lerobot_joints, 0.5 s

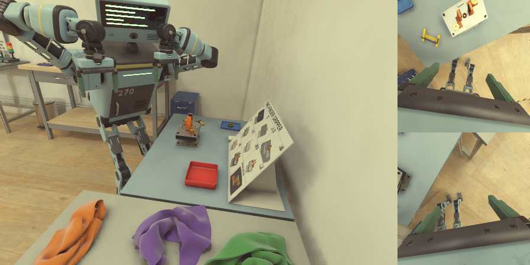R joints 11 135 35 115 133 -81 42, 407 -289 293, 0 0 -100, 0 -100 0, 110. L joints 133 20 -67 110 115 -110 98, 362 52 304, 0 0 -100, 0 -100 0, 110. Torso joints 388. Base. Camera 1226 -557 531, -63 63 -45, 68 73 7
{"right_j1.pos": 11.3, "right_j2.pos": 134.7, "right_j3.pos": 34.6, "right_j4.pos": 114.6, "right_j5.pos": 132.7, "right_j6.pos": -81.3, "right_j7.pos": 41.8, "right_grip.pos": 100, "left_j1.pos": 133.5, "left_j2.pos": 19.5, "left_j3.pos": -66.9, "left_j4.pos": 110.5, "left_j5.pos": 114.5, "left_j6.pos": -110.3, "left_j7.pos": 98.4, "left_grip.pos": 100, "t1.pos": 387.7, "forward.pos": 0.0, "left.pos": 0.0, "turn_left.pos": 0.0}

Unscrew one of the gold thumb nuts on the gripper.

{"right_j1.pos": 11.3, "right_j2.pos": 134.7, "right_j3.pos": 34.6, "right_j4.pos": 114.6, "right_j5.pos": 132.7, "right_j6.pos": -81.3, "right_j7.pos": 41.8, "right_grip.pos": 100, "left_j1.pos": 133.5, "left_j2.pos": 19.4, "left_j3.pos": -66.9, "left_j4.pos": 110.4, "left_j5.pos": 114.5, "left_j6.pos": -110.2, "left_j7.pos": 98.4, "left_grip.pos": 100, "t1.pos": 387.7, "forward.pos": 8.7, "left.pos": 10.5, "turn_left.pos": -3.0}
